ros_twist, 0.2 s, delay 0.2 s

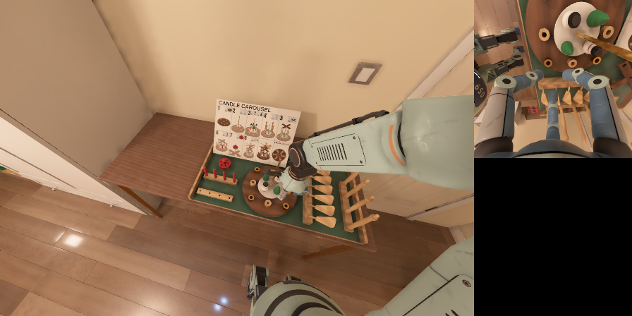R 341 102 182, 7 -5 -100, 85 -52 9, 36, tips 0 -26 147, 23 13 147, -22 13 146. Base. Camera 42 228 744, 58 15 -80, 25 -97 0

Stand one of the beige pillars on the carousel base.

twist: {linear: {x: 0.042, y: -0.269, z: 0.040}, angular: {x: 0.03, y: 0.03, z: 0.03}}
gripper: {position: 0.036}
thumb: {thumb_x: 0.000, thumb_y: 0.000, thumb_z: 0.000}
index: {index_x: 0.000, index_y: 0.000, index_z: 0.000}
middle: {middle_x: 0.000, middle_y: 0.000, middle_z: 0.000}
cmd_vel: {linear: {x: 0.000, y: 0.000}, angular: {z: 0.00}}
